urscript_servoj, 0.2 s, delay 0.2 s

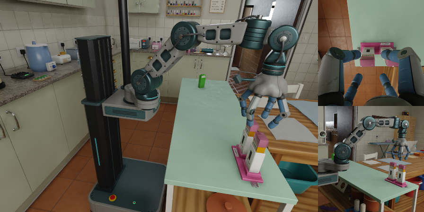R joints 54 -35 34 61 -1 85 -65, 599 -286 238, 1 0 -100, 69 73 1, 73, tips 0 -46 157, 46 0 157, 0 46 157, -46 0 157. Torso joints 579. Base. Camera 363 -879 534, -17 88 -44, 98 21 3
servoj([0.9440, -0.6089, 0.5963, 1.0600, -0.0186, 1.4760, -1.1304])
rq_move(139)
set_thumb([0.000, -0.046, 0.157])
set_index([0.046, 0.000, 0.157])
set_middle([0.000, 0.046, 0.157])
set_ring([-0.046, 0.000, 0.157])
set_torso([0.579])
set_base([0.000, 0.000, 0.0000])

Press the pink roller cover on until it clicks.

servoj([0.9711, -0.6494, 0.5389, 1.1356, -0.0230, 1.4637, -1.1137])
set_middle([0.000, 0.047, 0.157])
set_base([0.000, 0.000, 0.0001])
